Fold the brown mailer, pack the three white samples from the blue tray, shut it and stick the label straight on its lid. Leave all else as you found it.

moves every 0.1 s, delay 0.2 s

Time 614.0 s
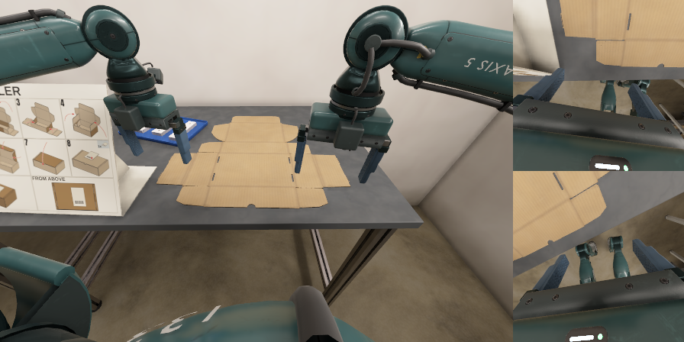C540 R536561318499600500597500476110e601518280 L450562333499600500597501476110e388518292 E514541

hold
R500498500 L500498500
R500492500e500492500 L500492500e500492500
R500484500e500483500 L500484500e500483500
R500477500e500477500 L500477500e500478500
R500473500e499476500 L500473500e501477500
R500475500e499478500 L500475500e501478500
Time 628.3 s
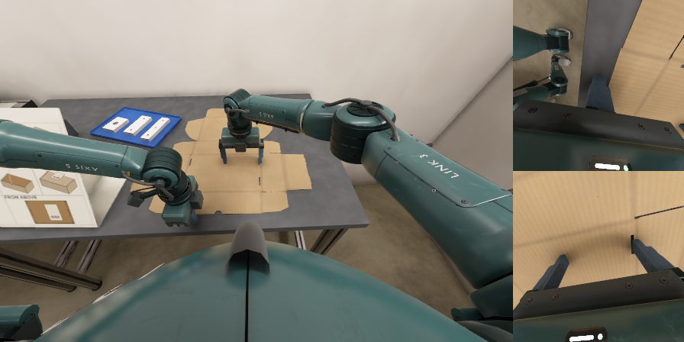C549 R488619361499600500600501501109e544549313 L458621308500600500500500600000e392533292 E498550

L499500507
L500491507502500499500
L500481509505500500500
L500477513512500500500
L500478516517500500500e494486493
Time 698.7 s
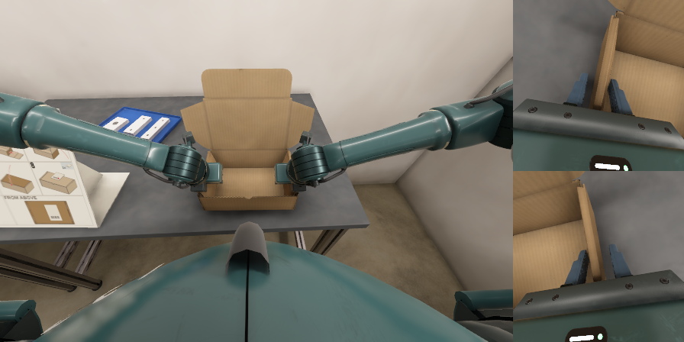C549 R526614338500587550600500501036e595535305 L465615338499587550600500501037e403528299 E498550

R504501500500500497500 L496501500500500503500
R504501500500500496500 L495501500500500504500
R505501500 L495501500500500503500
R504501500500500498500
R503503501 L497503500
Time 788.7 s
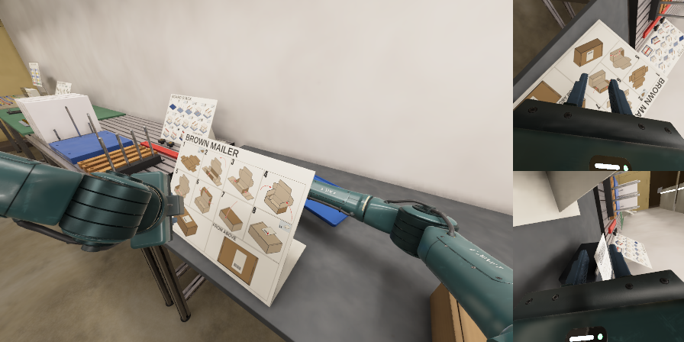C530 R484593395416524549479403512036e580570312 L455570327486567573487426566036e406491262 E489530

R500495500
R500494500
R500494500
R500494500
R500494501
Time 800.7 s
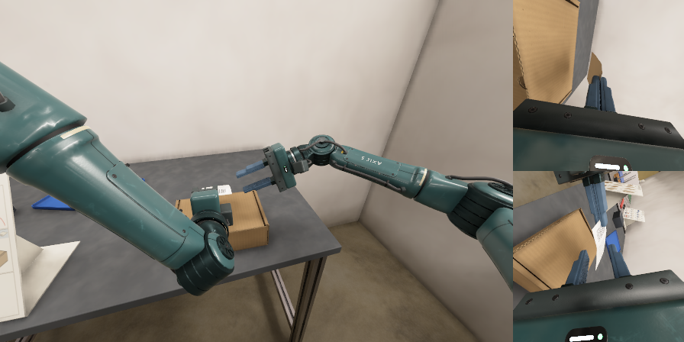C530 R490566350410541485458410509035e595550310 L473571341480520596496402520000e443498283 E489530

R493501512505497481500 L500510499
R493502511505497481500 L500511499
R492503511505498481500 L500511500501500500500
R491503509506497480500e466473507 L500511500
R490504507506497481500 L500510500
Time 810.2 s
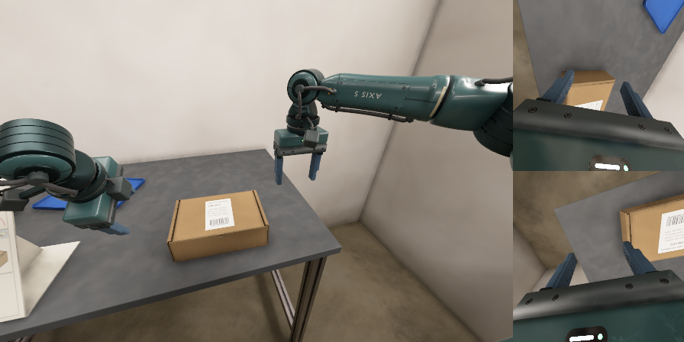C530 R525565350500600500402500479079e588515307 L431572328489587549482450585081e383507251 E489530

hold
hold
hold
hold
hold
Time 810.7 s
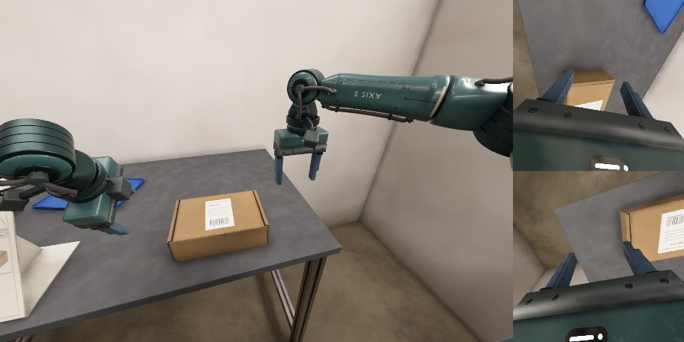C530 R525565350500600500402500479079e588515307 L431572328489587549482450585081e383507251 E489530

done
